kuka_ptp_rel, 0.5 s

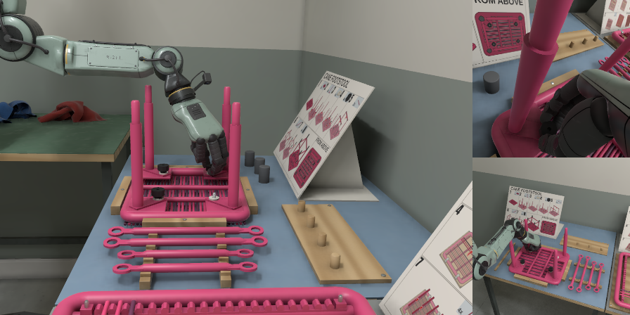R joints -17 5 83 -22 -66 71, 589 108 55, 4 25 -97, 71 -68 -15, 16, tips 18 38 148, 32 73 150, 9 74 150, -13 52 67. Torso joints 826. Base. Camera 834 -947 372, -16 95 -27, 98 18 3

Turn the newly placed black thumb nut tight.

GRIP(23.8)
SET_thumb({thumb_x -7.3, thumb_y -41.9, thumb_z 16.4})
SET_index({index_x 4.5, index_y 23.5, index_z 7.3})
SET_middle({middle_x 1.4, middle_y 22.6, middle_z 8.4})
